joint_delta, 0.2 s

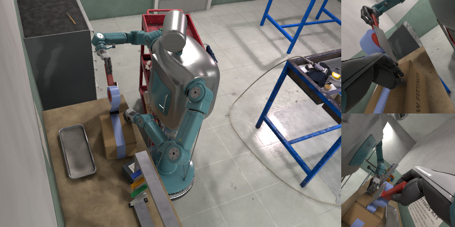R joints -9 58 21 114 133 -77 -66, 320 -275 338, 5 61 -79, 15 78 61, 16, tips 12 31 124, 21 61 125, 5 64 126. L joints 47 35 -87 122 29 -37 21, 294 -40 142, 6 -28 -96, -28 92 -29, 4, tips 15 -37 124, 22 -56 125, 4 -56 125. Torso joints 376. Base. Camera 775 1049 1526, -39 -55 -73, -87 47 11

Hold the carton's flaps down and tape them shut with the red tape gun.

R499461498469543484458485t506538481i499473487m500486493 L497501499497498498501510t499510502i500500500m500500500
